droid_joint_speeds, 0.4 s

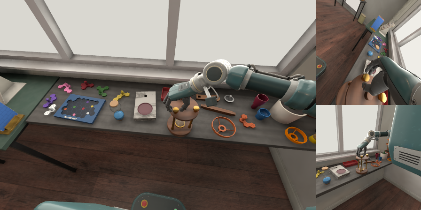R joints 88 43 -98 106 108 -50 -38, 465 -7 203, 0 0 -100, -3 100 0, 31, tips 15 24 124, 24 69 125, 6 70 126, -10 40 61, -22 40 55. Torso joints 714. Base. Camera 126 9 667, 59 11 -80, 18 -98 0

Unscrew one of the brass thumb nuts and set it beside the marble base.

[0.05, 0.03, -0.07, 0.09, -0.19, 0.12, 0.35, 0.68, 0.000, 0.000, 0.000, 0.000, 0.000, 0.000, 0.000, 0.000, 0.000, 0.000, -0.001, 0.003, -0.001, 0.000, 0.004, 0.001, 0.000, 0.000, 0.000]
